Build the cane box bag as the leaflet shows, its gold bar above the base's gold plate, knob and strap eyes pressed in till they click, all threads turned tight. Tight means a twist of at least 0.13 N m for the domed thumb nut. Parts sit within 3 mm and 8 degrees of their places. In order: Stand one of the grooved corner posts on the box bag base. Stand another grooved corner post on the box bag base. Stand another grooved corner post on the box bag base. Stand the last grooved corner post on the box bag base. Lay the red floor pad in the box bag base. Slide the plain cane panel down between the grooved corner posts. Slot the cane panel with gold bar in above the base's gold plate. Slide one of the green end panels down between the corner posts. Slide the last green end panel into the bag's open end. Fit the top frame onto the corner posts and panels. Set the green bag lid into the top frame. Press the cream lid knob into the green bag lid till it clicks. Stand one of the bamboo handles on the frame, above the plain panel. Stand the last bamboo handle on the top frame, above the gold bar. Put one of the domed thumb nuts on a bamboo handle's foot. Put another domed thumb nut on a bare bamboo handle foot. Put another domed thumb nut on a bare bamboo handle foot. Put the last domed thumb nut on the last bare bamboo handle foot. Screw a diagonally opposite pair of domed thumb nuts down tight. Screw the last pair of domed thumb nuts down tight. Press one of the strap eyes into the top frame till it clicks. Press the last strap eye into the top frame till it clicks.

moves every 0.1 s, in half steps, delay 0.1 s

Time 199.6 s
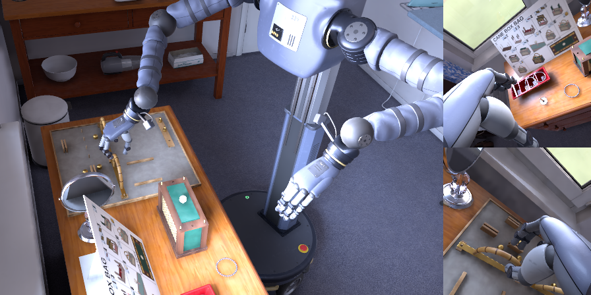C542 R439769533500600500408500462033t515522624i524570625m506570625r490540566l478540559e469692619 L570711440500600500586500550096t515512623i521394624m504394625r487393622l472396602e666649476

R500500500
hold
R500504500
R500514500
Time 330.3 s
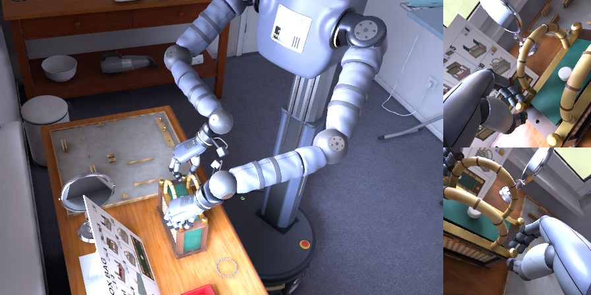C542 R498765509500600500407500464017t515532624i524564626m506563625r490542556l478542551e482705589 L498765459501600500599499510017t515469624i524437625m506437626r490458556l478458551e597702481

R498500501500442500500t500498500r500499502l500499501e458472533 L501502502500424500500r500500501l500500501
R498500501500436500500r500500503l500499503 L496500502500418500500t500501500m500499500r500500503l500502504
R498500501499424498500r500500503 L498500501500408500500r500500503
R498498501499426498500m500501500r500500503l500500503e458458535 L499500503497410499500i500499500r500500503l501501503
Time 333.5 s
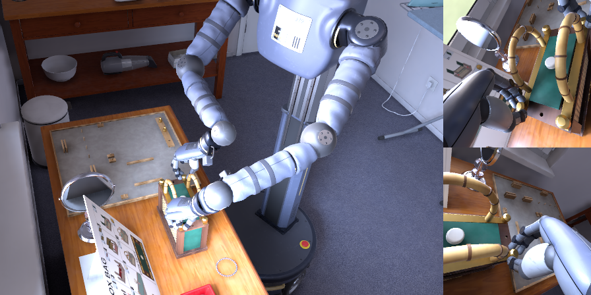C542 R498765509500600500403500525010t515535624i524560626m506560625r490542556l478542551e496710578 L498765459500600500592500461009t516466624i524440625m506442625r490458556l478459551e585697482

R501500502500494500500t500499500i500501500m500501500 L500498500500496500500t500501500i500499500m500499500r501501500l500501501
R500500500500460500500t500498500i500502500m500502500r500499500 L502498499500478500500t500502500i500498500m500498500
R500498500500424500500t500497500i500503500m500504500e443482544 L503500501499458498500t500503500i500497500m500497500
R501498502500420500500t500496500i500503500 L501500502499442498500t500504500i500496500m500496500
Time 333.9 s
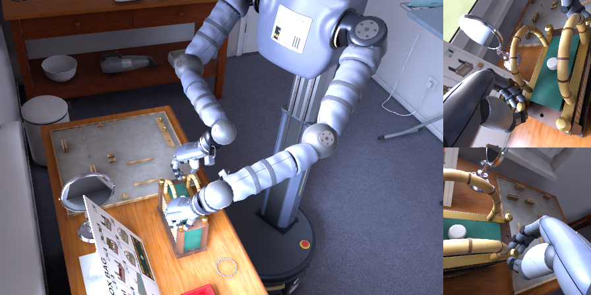C542 R498765508500600500400500505013t515534624i524562626m506562625r490541556l478542551e490708583 L498765458500600500596500472014t516468624i524438626m506440626r491459557l478460552e590698481

R501498502500436500500t500497500i500503500 L499500503500434500500t500502500
R500500500500446500500t500498500r500499502l500499501 L501502502501430502500m500497500r500500501
R499500498499444498500t500498500r500499506l501498505e458476533 L501500502500426500500r500501502l500500503
R500500500499442498500l500499504 L499500503500424500500t500501500r499500505l501501503
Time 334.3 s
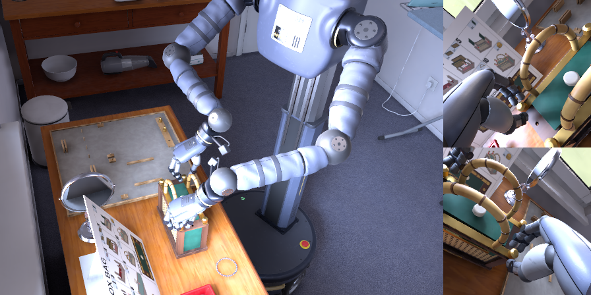C542 R498765509499600500410500457020t515530624i524565626m506565625r490540558l478541552e480704591 L498765459501600500598499521020t516470624i524435626m506436626r491459557l478460552e598702481

R499500503499438498500l500499502 L496498502500422500500i500501500r499501504
R499500503499426498500r500500502l500500502e456460539 L498500501500410500500t499501500l501502503
R500500500500422500500r500500502 L498500501498406501500r500500502
R502498499500448500500i500501500r500500502 L500500500497438499500r500500502l500500502
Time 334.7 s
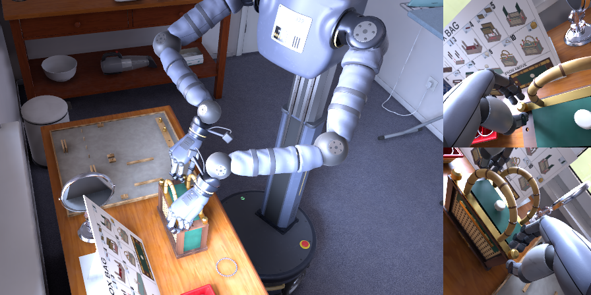C542 R497765509500600500443500418021t515529624i524565625m506565625r490540563l478540556e471696598 L498765459500600501567500574021t515471624i524435626m506435626r490460562l479462556e593708489

R500500500499482498500r500500502l500500502 L502500499499476498500r500500502l500500502
Lr500500502
Rr500500501 L502502499r500500502l500500501
Rl501499501 Ll500499501
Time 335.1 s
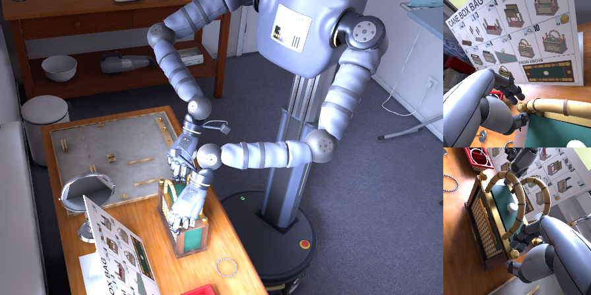C542 R498765509500600500456500410021t515529624i524565625m506565625r490540565l478540558e470695600 L498765459500600500551500586021t515471624i524435626m506435626r490460564l479462559e591709490

R500500500500500500500t500503500i500496500m500497500 Lt500495500i500505500m500505500r500499501
R500500500500498500500t500504500i500495500m500496500 L499500503500498500500i500506500m500506500
Rt500504500i500495500m500496500 Lt500495500i500507500m500506500
Rt500504500i500495500m500496500 L500500500500498500500t501500500i500507500m500506500
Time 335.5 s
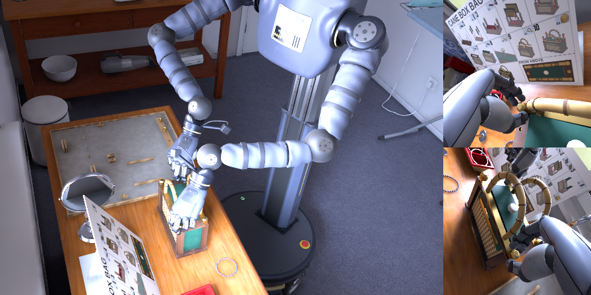C542 R498765509500600500457500410015t515532624i524561625m506562625r491540566l479539559e470695600 L498765459500600500551500586013t515468625i524440626m506440626r490460566l478461559e591709491

R500500500t500503500i500495500m500501500 Lt500498499i499503499m500502499
Rt500499500i500498500m500499500 Lt501493498i499503498m500502498
R498500501500506500500t500504499i499499499m500497499 L501500502500508500500t501488497i499504498m500503498r500500497l501500497
R500500500500540500500t500508497i499497498m500495498r500500498l500500498 L501500502500546500500t501486496i499506498m500505498
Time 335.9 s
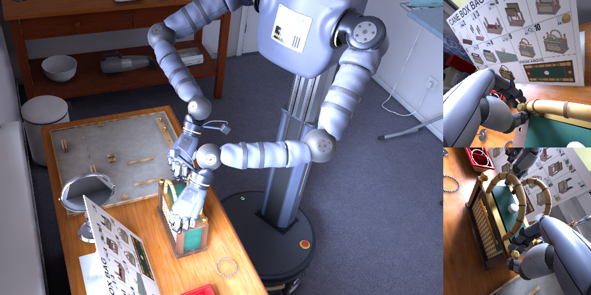C542 R498765509500600500457500410012t515533624i524558626m506562626r491540566l479539559e470695599 L498765459500600500551500586011t515468624i524442626m506442625r490459566l478461559e591709490

R500500500500572500500r500500497e536538467 L500500500500584500500r500500497
R502500499500576500500i499496499m500495498l501500497 L504500498502592499500i498508497r500500497l501500498
R502498499501568502500t501508498i499495499m500494498r500500497 L504500498502584499500t501489497l501499498
R503498501501562502500t502509498m500493498r500500497l501501498 L502500499501578502500r500500497l500500498
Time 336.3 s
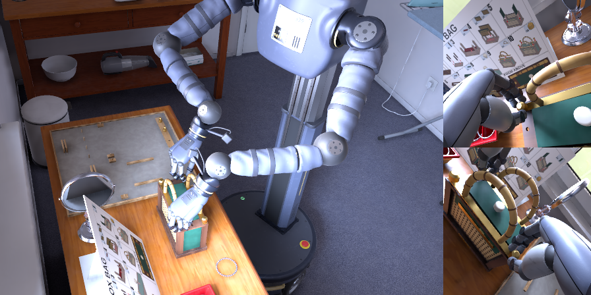C542 R497765509501600500420500440010t515535623i524557625m506561625r491540563l479539556e478703593 L498765459501600500589499545009t515466624i524441626m506442625r490460561l479461556e597704482

R503498501500558500500l500500498e538520462 L502500499501574502500r500500497l500500498
R503498501500554500500t501510497i499495498m500493497r500500497l500500498 L503498497500572500500e476468484
R503500501501556502500t500508497i499496498l500500498 L501498497500570500500r500499498l500499498
R500500500501574502500t500509497i499495498r499501498l500501498 L501498497501564502500
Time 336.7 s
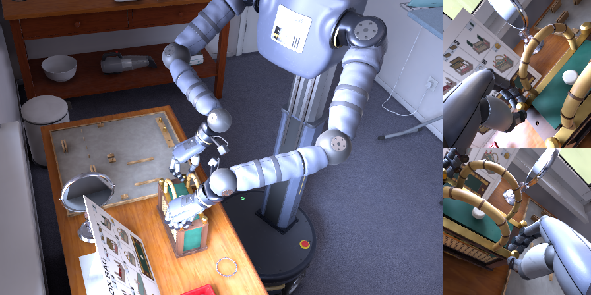C542 R497765509500600500402500479009t516535624i524557625m506561625r491539559l479539554e487707585 L498765459501600500600499492009t515466624i524441626m506442625r490460558l479460553e593698479

R501498502500584500500t501510497r499501498 L501498497501554502500
R503498501502554499500l500501499 L502498499500530500500r499499499l500499499
Rr500501499l500501499 L502498499500510500500
R501498502t500508498i499497499
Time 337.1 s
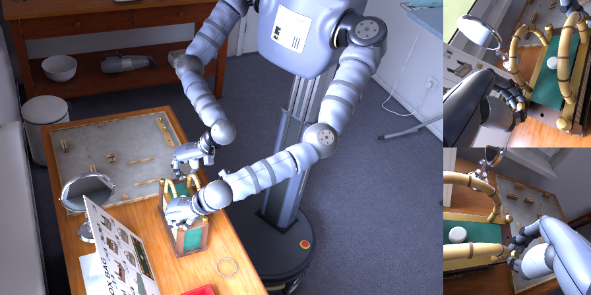C542 R498765508500600500403500524009t516535624i524557625m507560625r490540557l479541552e496710578 L497765459500600500592500462009t515466624i524440626m506443625r490458557l478459552e586696481

Rt500507498m499495498r500502499l500501499 Li498509497r500499499
Rt500505499i500498500m500496499r500501500 Lt500492498i499506498m500503499
Rt500502500i500499500m500499500r500499500 Lt500498500i500502500m500501500
R501498502500490500500t500499500i500501500m500501500l500499501 L502498499500494500500t500501500i500499500m500499500r500501500
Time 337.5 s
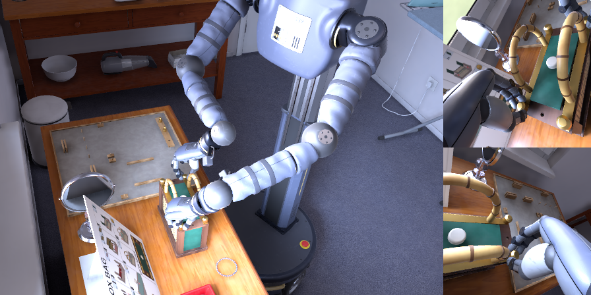C542 R498765509500600500403500524010t516534624i524557625m506561626r490541557l478542551e496710578 L498765459500600500592500461010t515466625i525440626m506442626r490458556l478459551e586696481

R500500500498454501500t500498499i500502499m500502499e461486525 L502500499500474500500t500502500i500498500m500498500
R500500500498422501500t500497499i500503499m500503499 L503500501499454498500t500504499i499497499m500497499
R499500503500424500500t500497500i500504500m500503500 L502500504500440500500t500505500i499496500m500495500r500500501l500500501e549524497
R500498504500438500500 L500500504500432500500t500503500i499497499m500495500r500501504l501502503e542532506
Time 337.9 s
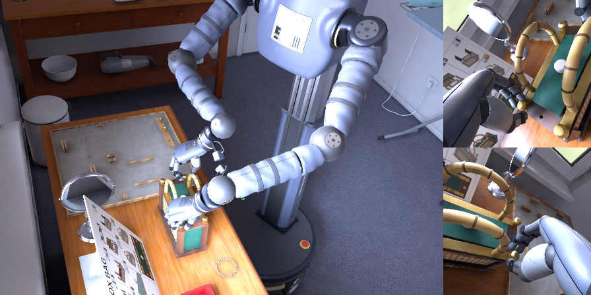C542 R497765509500600500402500480017t516531624i524561625m506564625r490540557l478541552e486707586 L498765459501600500600499491018t515470624i524436626m506439625r490459557l478459552e594699480

R501498502500444500500 L499500503500428500500i499499499l501502505
R500500500500444500500i500502500r500500502l501499503 L500500500500426500500r500501506l500501504
R500500500499442498500t500499500i500502500r500501505 L499500498500424500500i500501500
R500500500499436498500i500502500r500500505e458466535 L498500501500420500500r500500504l500500502
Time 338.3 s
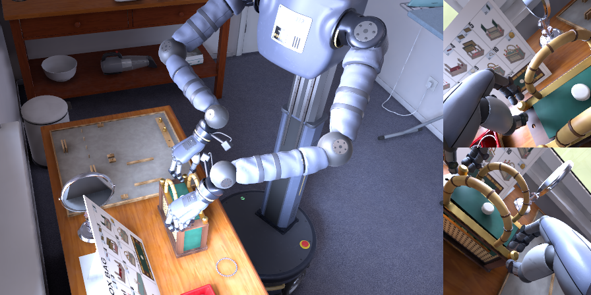C542 R498765509500600500420500440019t516530624i524563625m506565625r490540559l479540554e478703593 L498765459501600501590499544021t515471624i523435625m506436625r490460563l478460557e598705483

R498500501499424498500l500500502 L497500503500408500500r500500502
R500500500499424498500i500502501r500500502 L496498502498410501500r500500502l500500502
R501500502500456500500r500500502l500500502 L500500500497446499500
R500500500500486500500r500500502 L502502499499482498500l501500501
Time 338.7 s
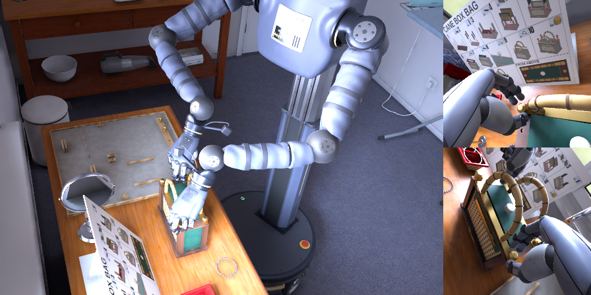C542 R497765509500600500456500410021t516529624i524565625m506565625r490540563l478540556e470695600 L497765459500600500552500585021t515471624i524435625m506435625r490460566l478461559e591709491

Rr500500502l500500502
hold
hold
hold
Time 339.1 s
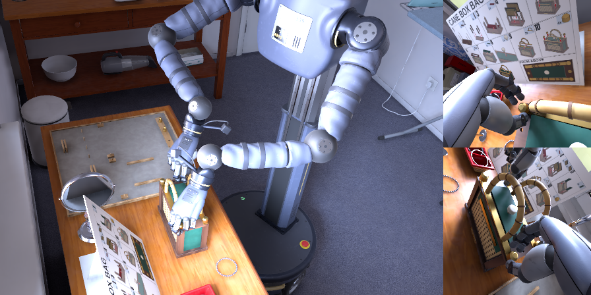C542 R498765509500600500457500410021t516529624i524564625m506565625r490540565l478540558e470695600 L498765459500600500551500586021t515471624i524435625m506435625r490460566l479461559e591709491

L497502503
hold
hold
R501502502t499501500i500498500m500498500r500500501l501499501 L501500502t500499500i500501500m500502500
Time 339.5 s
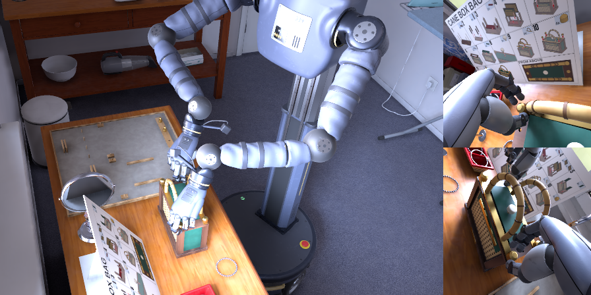C542 R497765509500600500457500410021t516529624i524564625m506565625r490540565l478540558e470695600 L497765459500600500551500586021t515471624i524435625m506435625r490460566l479461559e590709491

Rt499504500i500495500m500495500 Lt500495500i500504500m500505500
Ri500495500m500495500 Li500504500m500505500
R501502502502502499500t500504500i500494500m500495500 L501500502500502500500t500496500i500505500m500505500
Rt500504500i500494500m500495500 Lt500501500i500505500m500505500
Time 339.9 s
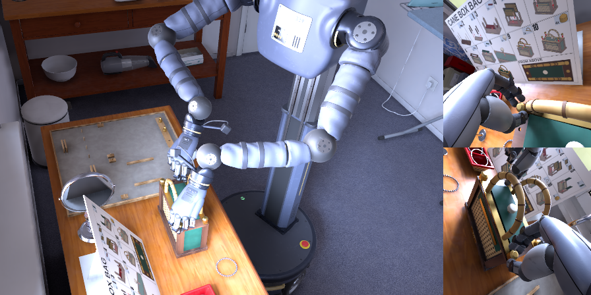C542 R498765509500600500456500410013t515532624i524560626m506560626r490540566l479539559e470695600 L498765460500600500552500586013t515468625i524439625m506440626r490460566l479461559e591710491

R502500499500508500500t501500500i500498500m500499500 L500500500500508500500t500499500i500501500m500501500
R502500499500540500500t501505498i499498498m500498498r500500499e516518482 L500500500500546500500t501494498i499501499m500502498r500500499
R503500501500572500500t501510497i499497498m500497498r500500497l500500498 L500500500500584500500t501489497i499502499m500503498r500500497l500500498
R502500499498576501500t501512497i499495498m500495498l501500497 L502500499500590500500i499504499m500504498
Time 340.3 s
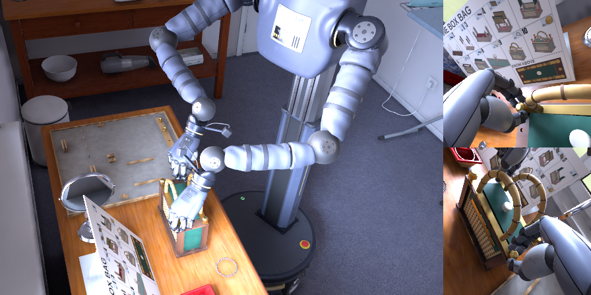C542 R498765509501600500433501426010t515533624i524558625m506559625r490540565l479539559e474699596 L497765460501600500577499564010t516466624i523440625m506441625r490460565l479461559e596708487

R502498499501568502500t501510497r500500497e541530463 L502498499503582501500t500490497i499505498m500505498r500500497l500500497
R500498500501562502500t502510497r500500497l501501497 L500498500503578501500r500500497
R499498498500556500500m499494497 L499498498501574502500t499491497r500500497l501499498
R500498500500554500500r500500497l500500498 L499498498501572502500r500500497l501499498e474468485
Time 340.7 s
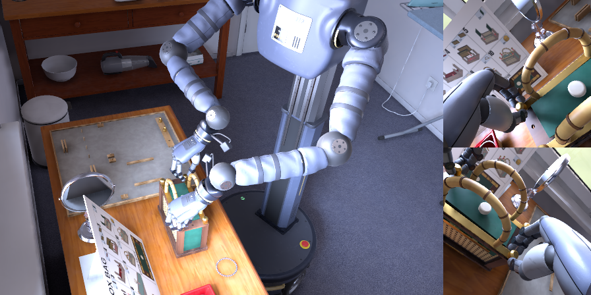C542 R498765509501600500406501465009t514534624i524558625m506559625r491540561l480540555e483706589 L498765459501600500599499511009t516466624i523441625m506442625r490460561l479460555e597701481

R500498500501558502500t503510497l500500498 L499498498500570500500
R499498498501576502500i499495498m500495498r499500497l500500498e555516450 L499498498500564500500r500499497l500500498
R499498498500582500500 L500498500501554502500
R500498500500552500500t502510497r500501498l500501499 L500496500501530502500t498491497l500500498
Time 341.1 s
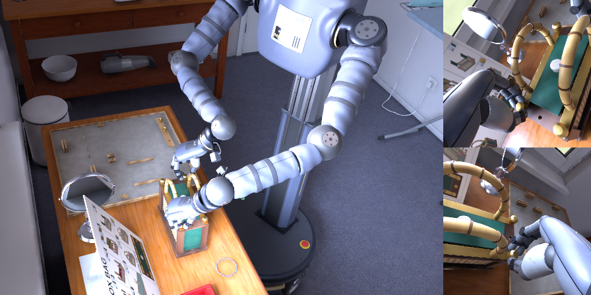C542 R498765509500600500401500517009t515534624i524558625m506558625r490540558l479540553e494710580 L498765459500600500593500464009t516465624i523441625m506442625r490459558l479460553e587696481

R503498501501518502500 L501496502500510500500
Lr499499499l500499499
R501498502500500500500r499501499l500501499
hold
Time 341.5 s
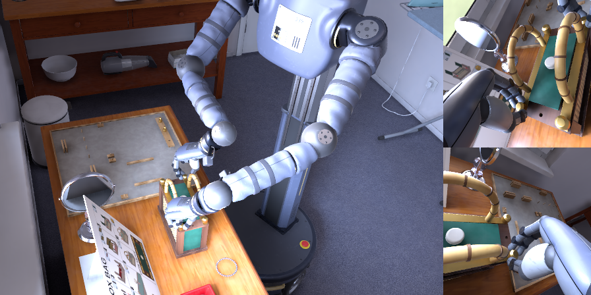C542 R498765509500600500403500525009t515534624i524558625m506558625r490541557l478541551e496710578 L498765459500600500592500460009t516466624i523441625m506442625r490459557l478459551e586696482

Lt498491497r500499499l500499499
R500496500r500502499 L500496500
L502494499
hold
hold
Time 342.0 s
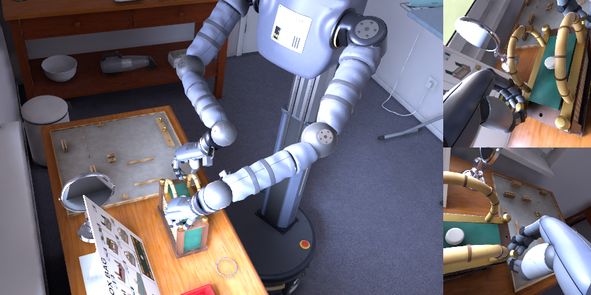C542 R498765509500600500403500525009t515534624i524558625m506558625r490543556l478541551e496710578 L498765459500600500592500460009t515466624i523441625m506441625r490458556l478458551e586696482

hold
Rt501506498i499496499m500497499 L501496502t499494498i500503499m500504498
R501496502500492500500t500501500i500499500m500499500 L501496502500496500500t500499500i500501500m500501500
R501496502500456500500t500499500i500501500m500501500 L501496502500476500500t500501500i500499500m500499500
R501498502500422500500t500498500i500502500m500502500e441482545 L503496501500456500500t500502500i500497500m500497500
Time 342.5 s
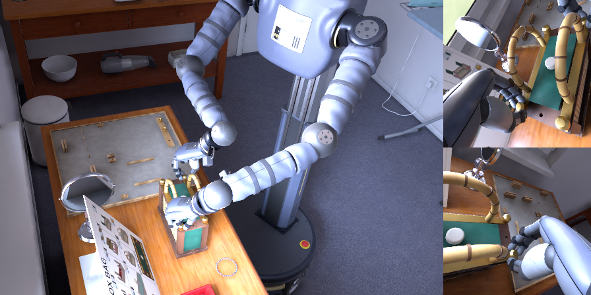C542 R498765509500600500402500519011t515533624i525558625m506559625r490543556l478541551e493710580 L498765459500600500593500464011t515467624i524440625m506441626r490458556l478458551e588697481

R502498504500422500500t500497500i500504500m500504500 L502498504500440500500t500503500i500496500m500496500e550526496
R502498504499438498500t500497500 L502500504500430500500e544534507
R501500502499444498500t500498500 L501502502500426500500t500501500i500499500
R500500500500444500500t500500499 L500500500500426500500m500499500r500500501l500501501
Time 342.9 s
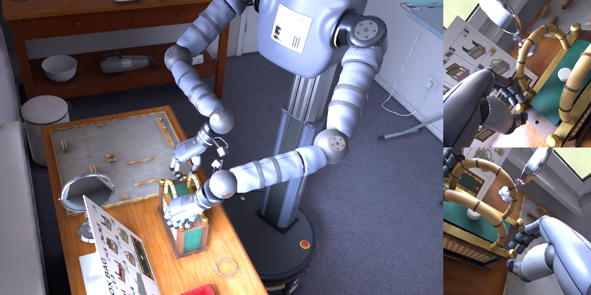C542 R498765509500600500406500466018t515529624i525563626m506562625r490543556l478541551e482705589 L498764459500600500600500509018t515470624i524436625m506437626r490458556l478458551e597702481

R500502500500442500500i500501500m500502500r500499501l500500501 L500502500500424500500t500501500r500501502l500501502
R500500500499436498500t500500501i500502500r500498504l500500503e457468536 L498500501500418500500m500499499r500500503l501501503
R499500503499424498500t500499501i499502500r500499503l500499503 L498500501499408498500i500499500r500500504l500501503
R499500503499426498500r500499506l501498505 L499500503499410498500t500501500m500499500r500501503l500500503
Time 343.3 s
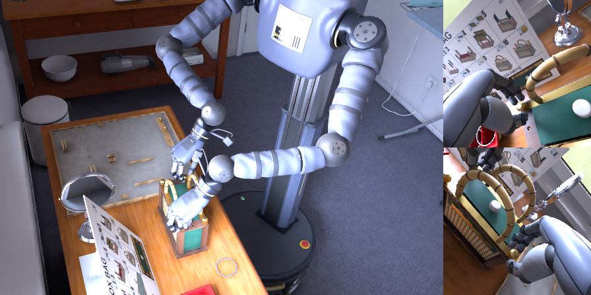C542 R498765509500600500432500426020t515529624i524564625m506564625r490542558l478541553e473698597 L498765459500600501577499563019t515470624i524436625m506436625r490458559l478459553e595709488

R498498501499456498500 L499500503497446499500r500503504l501502505
Rr500499505l500500503 L500502500497482499500r500502504l501501504
R504500498500498500500r500499503l500500502 Ll501501503
Rr500500502l500500502
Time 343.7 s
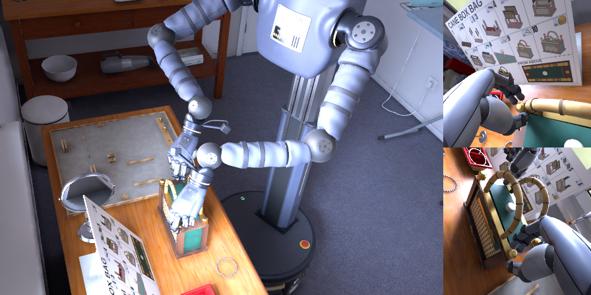C542 R497765509500600500455500411021t515529624i524565625m506565625r490541564l478540558e470695600 L497765459500600500552500585021t515471624i524436625m506435625r490461564l479461558e591710492

Rr500500501 Lr500499501
Lr500499501
R496502502 L499502503r500499501
R498502501
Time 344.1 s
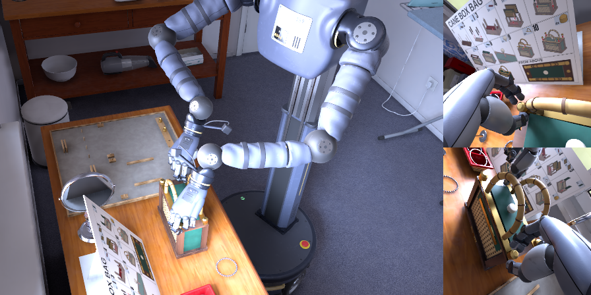C542 R498765509500600500455500411021t515529624i524565625m506565625r490540566l478539559e470696600 L498765459500600500552500585021t515471624i524436625m506435625r490460565l479461559e591710492

L500502500
hold
hold
R500500500500498500500t500502500i500498500m500498500 Lm500502500
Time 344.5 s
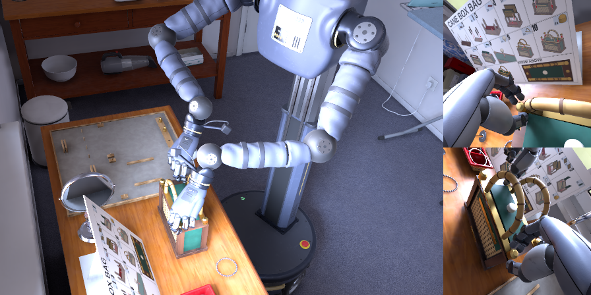C542 R498765509500600500455500411021t515529624i524565625m506565625r490540566l478539559e471696600 L498765459500600500552500585021t515471624i524435625m506435625r490460566l479461559e591710492

Rt500505500i500495500m500495500 L500502500502498499500t500496500i500504500m500505500
Rt500505500i500495500m500495500 Lm500505499
Rt500505500m500494500 Lt500496500i500504500m500506499
Rt500505500i500500499m500499500 Lt500496500i500504500m500500499
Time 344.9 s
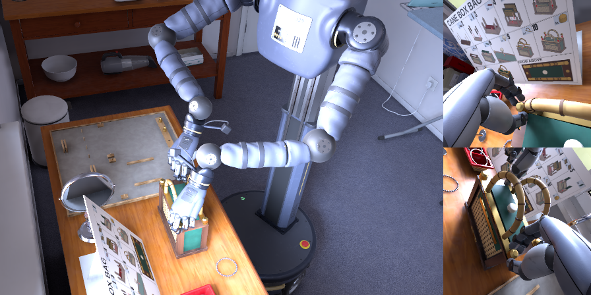C542 R498765509500600500456500410013t515533625i524561626m506561626r490540566l478539559e470695600 L497765459500600501551499586015t515469624i524439625m506438626r490460566l479461559e590710492

R501500502500508500500t500503499i500497499m500498499e500498496 L501502502498508501500t500496500i500504500
R501500502500540500500t501507498i499495499m500496498r500500498l501500499e517518484 L501500502500546500500t500499500i499500500m500501500
R500500500500572500500t501507497i499494498m500495497r500500497l501500497 L502500499500584500500t500496498i499501499m500505499r500500499
R502500499500578500500t501508497i499494498r500500497 L504498498501592502500t501492497i499503498m500507498r500500497l500500498
